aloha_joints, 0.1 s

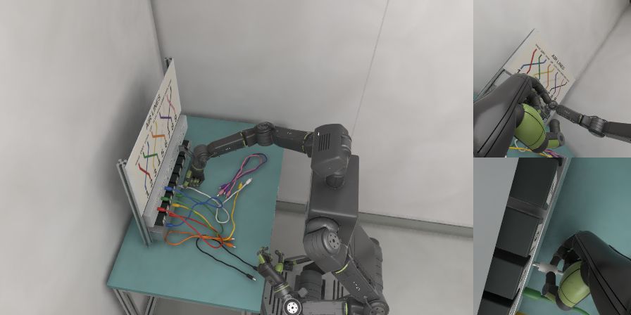R joints 68 28 -78 56 -104 62 -46, 655 -166 41, 36 71 -60, -5 -63 -77, 3, tips 17 33 107, 19 56 108, 7 45 62, -10 44 56, -22 42 51. L joints -48 14 28 134 143 -62 -30, 210 181 249, 8 -99 9, -87 -11 -49, 17, tips 17 -25 106, 17 -69 108, 6 -44 75, -10 -40 66, -21 -39 59. Torso joints 455. Base. Camera 167 995 1746, 13 -63 -77, -98 -18 -2
[-0.843, 0.238, 0.497, 2.344, 2.490, -1.084, -0.532, 0.18, 0.017, -0.025, 0.106, 0.017, -0.069, 0.108, 0.006, -0.044, 0.075, -0.010, -0.040, 0.066, -0.021, -0.039, 0.059, 1.190, 0.485, -1.354, 0.976, -1.819, 1.088, -0.810, 0.03, 0.017, 0.033, 0.107, 0.019, 0.056, 0.108, 0.007, 0.045, 0.062, -0.010, 0.044, 0.056, -0.022, 0.042, 0.051, 0.455, 0.000, 0.000, 0.000]

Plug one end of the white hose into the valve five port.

[-0.842, 0.238, 0.496, 2.344, 2.490, -1.084, -0.532, 0.18, 0.017, -0.024, 0.106, 0.017, -0.069, 0.108, 0.006, -0.044, 0.075, -0.010, -0.040, 0.066, -0.021, -0.039, 0.059, 1.189, 0.480, -1.353, 0.969, -1.826, 1.073, -0.799, 0.00, 0.018, 0.042, 0.101, 0.022, 0.041, 0.097, 0.007, 0.045, 0.062, -0.010, 0.044, 0.055, -0.022, 0.042, 0.051, 0.455, 0.000, 0.000, 0.000]
